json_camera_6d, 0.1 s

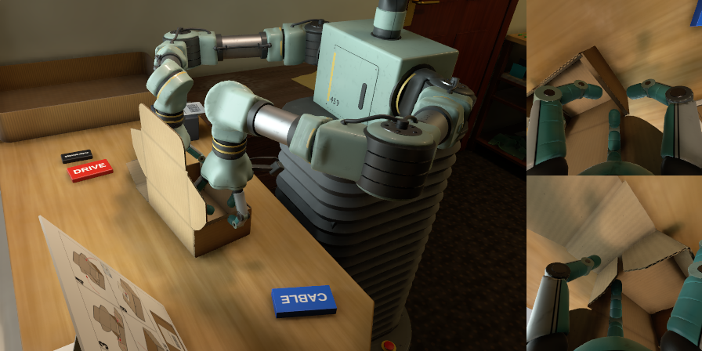R -221 12 1042, -12 85 52, 80 39 -45, 98, tips 0 -31 147, 99 57 126, -21 17 146. L -76 75 874, -11 80 60, 56 54 -63, 38, tips 0 28 132, 23 -13 133, -24 -14 132. Base. Camera 1482, 6 -83 -55
{"right": {"position": [-0.221, 0.012, 1.042], "rotation": [0.583, -0.359, 0.728, 0.803, 0.391, -0.450], "gripper": 0.098, "thumb": [0.000, -0.031, 0.147], "index": [0.099, 0.057, 0.126], "middle": [-0.021, 0.017, 0.146]}, "left": {"position": [-0.076, 0.075, 0.874], "rotation": [0.822, -0.268, 0.503, 0.560, 0.542, -0.626], "gripper": 0.038, "thumb": [0.000, 0.028, 0.132], "index": [0.023, -0.013, 0.133], "middle": [-0.024, -0.014, 0.132]}, "base": [0.000, 0.000, 0.000]}

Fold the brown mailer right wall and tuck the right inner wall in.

{"right": {"position": [-0.222, 0.012, 1.042], "rotation": [0.584, -0.359, 0.729, 0.803, 0.391, -0.450], "gripper": 0.094, "thumb": [0.000, -0.030, 0.147], "index": [0.098, 0.056, 0.127], "middle": [-0.021, 0.016, 0.147]}, "left": {"position": [-0.076, 0.075, 0.874], "rotation": [0.822, -0.268, 0.503, 0.560, 0.542, -0.626], "gripper": 0.039, "thumb": [0.000, 0.028, 0.132], "index": [0.023, -0.013, 0.133], "middle": [-0.024, -0.014, 0.132]}, "base": [0.000, 0.000, 0.000]}
